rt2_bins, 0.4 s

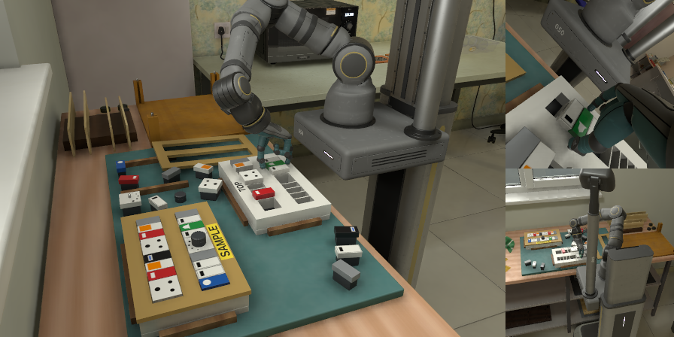R 324 125 870, 0 -1 -100, -100 -1 0, 33, tips 13 7 104, 13 70 105, 5 37 54. Base. Camera 681 949 1321, -30 -83 -46, -94 34 0

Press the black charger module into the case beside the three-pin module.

0 124 161 142 128 128 115 145 128 130 128 128 127 128 128 127 132 128 128 128
